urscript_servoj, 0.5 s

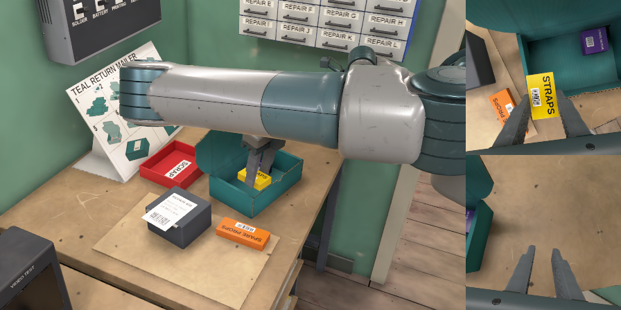R joints 28 33 -33 113 32 -93 31, 626 -238 103, 42 7 -91, 16 -99 0, 30. L joints 83 28 -108 115 65 -75 100, 534 96 115, 16 2 -99, 11 -99 0, 44. Torso joints 839. Base. Camera -111 738 794, 63 -54 -56, -65 -76 2
servoj([0.4901, 0.5690, -0.5707, 1.9660, 0.5582, -1.6273, 0.5452]) # right
rq_move(196) # right
servoj([1.4464, 0.4827, -1.8864, 2.0094, 1.1294, -1.3142, 1.7409]) # left
rq_move(168) # left
set_torso([0.839])
set_base([0.000, 0.000, 0.0000])

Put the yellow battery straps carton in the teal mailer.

servoj([0.4886, 0.5688, -0.5713, 1.9666, 0.5572, -1.6260, 0.5455]) # right
servoj([1.3983, 0.2815, -1.8604, 1.7056, 1.1667, -1.2764, 1.6846]) # left
rq_move(189) # left
set_torso([0.840])
set_base([0.000, 0.000, 0.0004])
